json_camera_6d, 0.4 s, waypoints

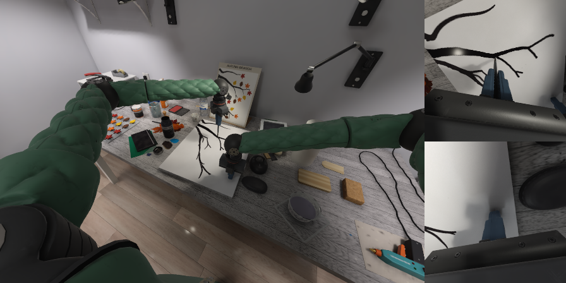R 90 169 720, 0 75 66, 91 27 -31, 0. L 36 -111 877, -1 75 66, 55 55 -63, 7. Base. Head 21 41. Camera 1391, 0 -75 -66
{"right": {"position": [0.090, 0.169, 0.720], "rotation": [0.410, -0.602, 0.685, 0.912, 0.272, -0.307], "gripper": 0.000}, "left": {"position": [0.036, -0.111, 0.877], "rotation": [0.834, -0.358, 0.419, 0.551, 0.552, -0.626], "gripper": 0.007}, "base": [0.000, 0.000, 0.000], "head": [0.363, 0.710]}

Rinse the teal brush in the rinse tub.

{"right": {"position": [0.089, 0.171, 0.722], "rotation": [0.410, -0.602, 0.685, 0.912, 0.271, -0.308], "gripper": 0.000}, "left": {"position": [0.044, -0.100, 0.866], "rotation": [0.899, -0.283, 0.335, 0.439, 0.590, -0.678], "gripper": 0.000}, "base": [0.000, 0.000, 0.000], "head": [0.362, 0.710]}
